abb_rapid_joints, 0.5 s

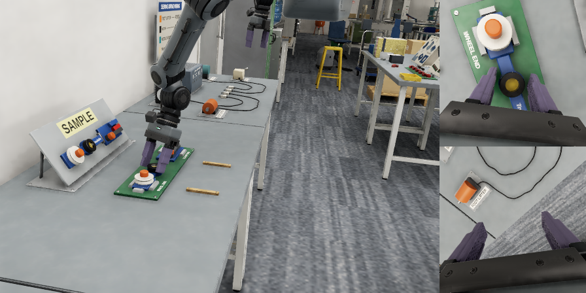R joints -16 107 1 130 -63 1 -24, 339 -409 307, 8 3 -100, -38 -92 -6, 94. L joints 50 70 -103 98 -44 -43 8, 315 505 35, 11 39 -92, 97 -26 1, 54. Torso joints 568. Base. Camera -288 1481 508, 36 -87 -33, -92 -40 6
T_ROB_R: MoveAbsJ [-16.3,107.1,1.3,129.9,-62.8,1.0,-24.5], vmax, fine, tool0;
T_ROB_R: g_MoveTo 94.0;
T_ROB_L: MoveAbsJ [50.4,69.6,-102.9,98.3,-44.2,-42.8,8.5], vmax, fine, tool0;
T_ROB_L: g_MoveTo 53.8;
Set_torso [568.2];
Set_base [0.0,0.0,0.0];

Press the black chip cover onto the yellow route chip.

T_ROB_L: MoveAbsJ [52.5,75.3,-100.6,106.5,-50.4,-44.2,11.3], vmax, fine, tool0;
Set_base [0.0,0.1,0.0];
